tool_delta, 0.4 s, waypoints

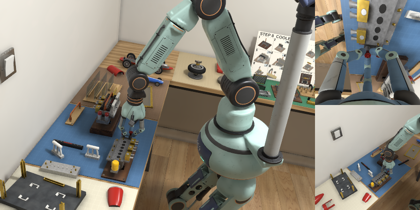R -2 764 1013, 0 100 5, -85 -2 52, 11, tips 0 -13 146, 12 7 146, -12 7 146. Base. Camera 851, 7 52 85, 99 -14 0

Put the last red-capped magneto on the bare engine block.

R500499508500500500489t500508495i489494494m514494492 B500500500
